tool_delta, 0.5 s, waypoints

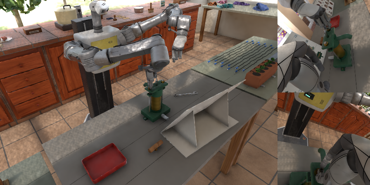R 45 538 849, -1 100 0, -17 0 98, 6, tips 16 35 135, 17 66 136, 7 49 68, -11 47 60. L 211 501 1063, 0 100 -1, 34 1 94, 14, tips 16 -30 122, 18 -72 124, 7 -47 80, -11 -44 71. Base. Camera 765, -2 57 82, 100 3 0

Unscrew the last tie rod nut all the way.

R500500477500500500505t499496500i499505500m500500509r500497510 L500500500500500500501t500500500i500500500m500500499r500500500 B500500500
